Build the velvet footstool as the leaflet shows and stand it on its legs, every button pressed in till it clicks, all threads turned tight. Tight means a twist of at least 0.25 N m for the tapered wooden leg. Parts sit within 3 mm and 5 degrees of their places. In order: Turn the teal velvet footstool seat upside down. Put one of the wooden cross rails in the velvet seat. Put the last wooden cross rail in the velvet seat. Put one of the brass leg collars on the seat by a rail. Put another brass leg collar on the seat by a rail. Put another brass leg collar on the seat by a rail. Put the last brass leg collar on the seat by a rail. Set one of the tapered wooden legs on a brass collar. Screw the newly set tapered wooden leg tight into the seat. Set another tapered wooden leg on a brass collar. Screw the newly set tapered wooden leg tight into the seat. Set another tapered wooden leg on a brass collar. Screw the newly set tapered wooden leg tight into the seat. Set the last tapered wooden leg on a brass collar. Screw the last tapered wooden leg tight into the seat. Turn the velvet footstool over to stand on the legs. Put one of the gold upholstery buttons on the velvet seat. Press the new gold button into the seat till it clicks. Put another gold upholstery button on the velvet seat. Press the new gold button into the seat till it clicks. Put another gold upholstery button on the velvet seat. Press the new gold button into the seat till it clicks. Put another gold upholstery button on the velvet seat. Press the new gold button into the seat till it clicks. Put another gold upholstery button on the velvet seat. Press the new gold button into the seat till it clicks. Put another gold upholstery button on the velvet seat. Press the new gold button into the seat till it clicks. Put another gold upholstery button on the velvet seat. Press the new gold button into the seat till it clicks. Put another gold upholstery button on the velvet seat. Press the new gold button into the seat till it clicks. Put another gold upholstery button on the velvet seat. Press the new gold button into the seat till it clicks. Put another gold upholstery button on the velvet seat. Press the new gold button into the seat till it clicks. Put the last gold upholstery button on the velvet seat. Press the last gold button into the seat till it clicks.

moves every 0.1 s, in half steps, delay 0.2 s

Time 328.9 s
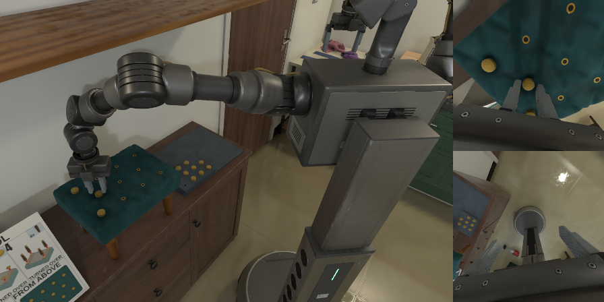C540 R613601526500600500599500515110e674516495 L412683409500600500599500514029e463577395

hold
hold
hold
hold
hold
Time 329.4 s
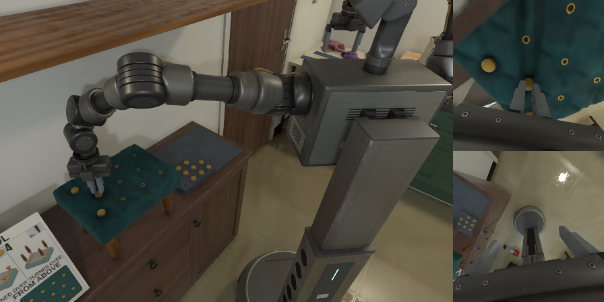C540 R613601526500600500599500515110e674516495 L412683409500600500599500514013e463577395

L502504500
L502510500
L500520500
L500524500
L500526500
L500530500
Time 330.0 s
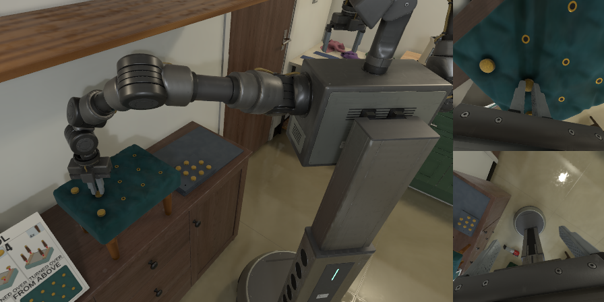C540 R614601526500600500599500515110e674516495 L412684409500600500599500514013e462578395

L500530500
hold
hold
L500512500
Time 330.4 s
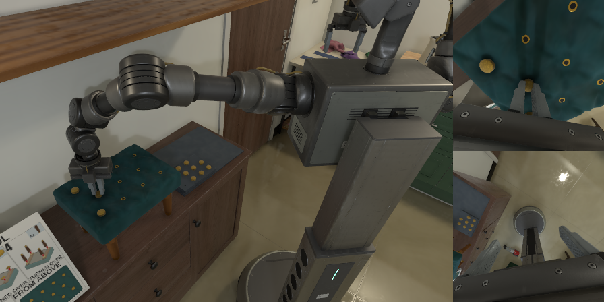C540 R615601526500600500599500515110e674516495 L412685409498600500599502514014e462579395

L500496500
L498478500
L500462500
L513456504
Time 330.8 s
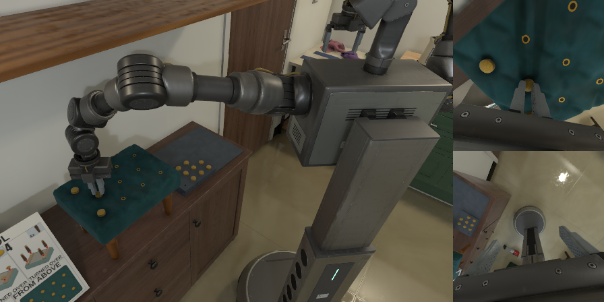C540 R613601526500600500599500515110e674516495 L412684409500600500599500514013e463578395

L524460511500500500524
L546470525
L569482540500500500500e527476468
L587492554
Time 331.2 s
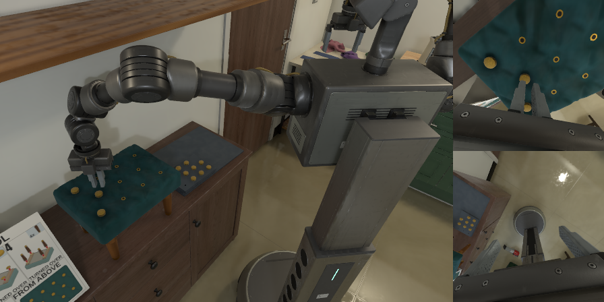C540 R614601526500600500599500515110e674516495 L415676410500600500599500514013e465573394

L596498558
L601502566
L598502572
L591502579
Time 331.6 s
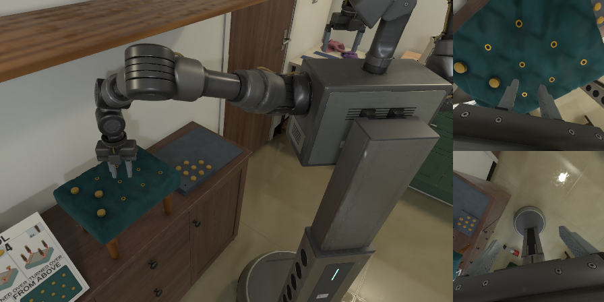C540 R613601526500600500599500515110e674515495 L432675421500600500599500514037e470568388

L586504584
L576504590
L569506593
L560508600
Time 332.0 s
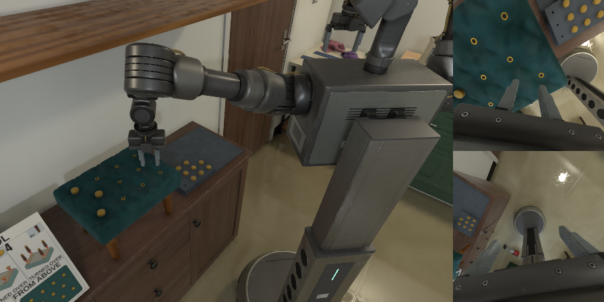C540 R614601526500600500599500515110e674515495 L451675437499600500599501514037e469569390

L551516599
L540540589
L530566576
L522588567
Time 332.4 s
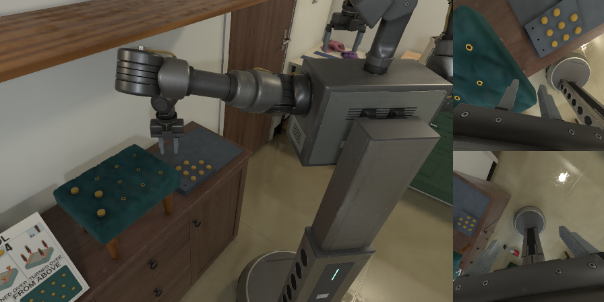C540 R614601526500600500599500515110e674515495 L462678457500600500599500514037e460576403

L518596564
L517600562
L515598562
L515598562
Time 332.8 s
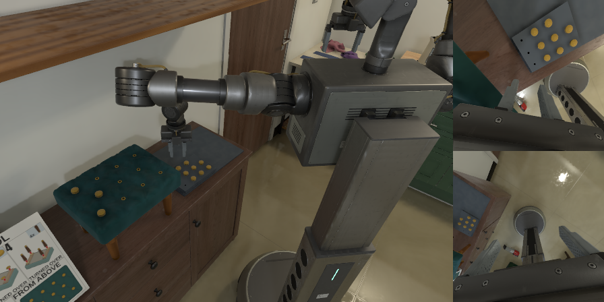C540 R613601526500600500599500515110e674515495 L467696471500600500599500514037e451593419

L513598561
L512600555
L509596547
L506578529
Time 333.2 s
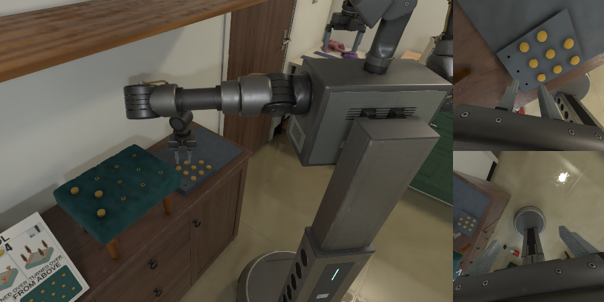C540 R614601526500600500599500515110e674515495 L470716484500600500599500514037e450613434

L504556512
L500530502
hold
hold
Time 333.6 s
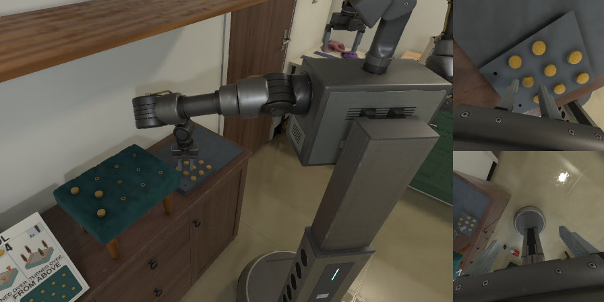C540 R613601526500600500599500515110e674515495 L471731489500600500599500514037e452626442

hold
hold
L500508500
L500518500
L500524500
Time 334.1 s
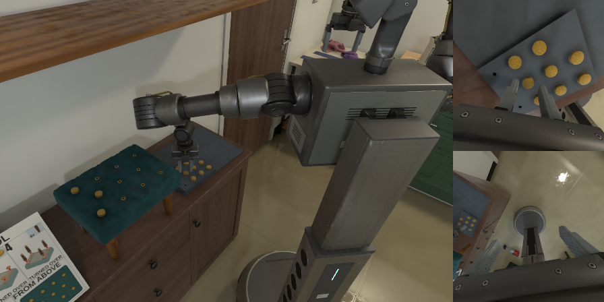C540 R614601526500600500599500515110e674515495 L471731489500600500599500514037e453627442

L500522500e504510512
L502514500
hold
hold
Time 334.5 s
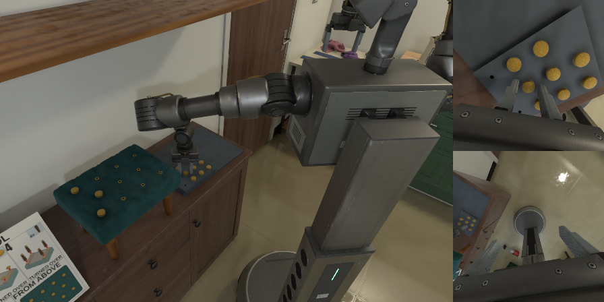C540 R614601526500600500599500515110e674516495 L471736489500600500599500514037e453629443

L500498500500500500463
hold
hold
hold
hold
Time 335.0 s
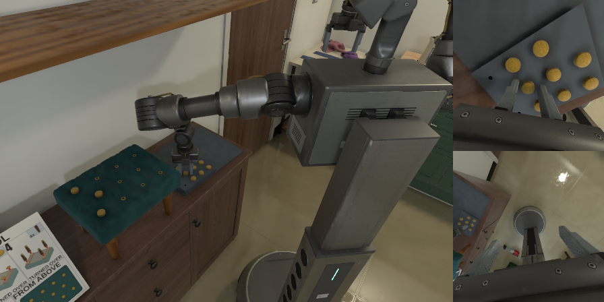C540 R614601526500600500599500515110e674516495 L471736489500600500599500514034e453629443

L500500500
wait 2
L500480500
L500458498
L497428492
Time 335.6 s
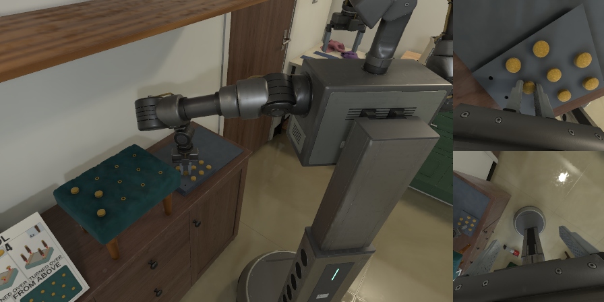C540 R614601526500600500599500515110e674516495 L471736489500600500599500514022e453629443

L493408483
L487400466
L481400452
L478404445
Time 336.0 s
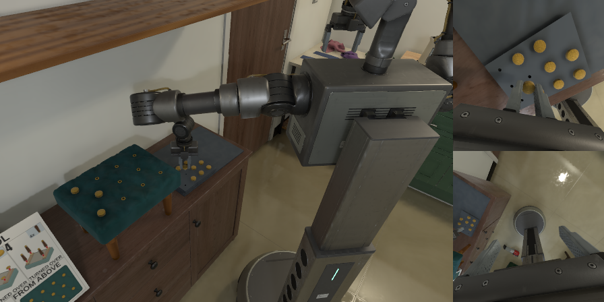C540 R613601526500600500599500515110e674516495 L470723488500600501599500514022e451621439

L475404443
L476406445
L474404445
L474406445e522420428
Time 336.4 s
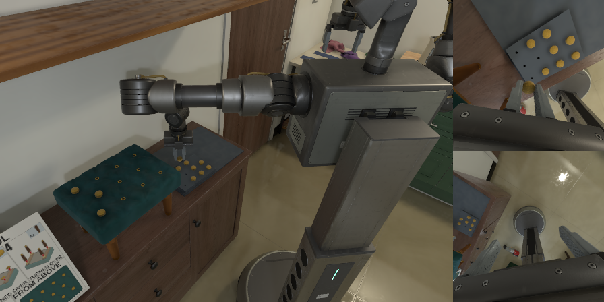C540 R613601526500600500599500515110e674516495 L466703477500600501599500514022e450604427

L469408444
L462422439
L453442432
L442470426
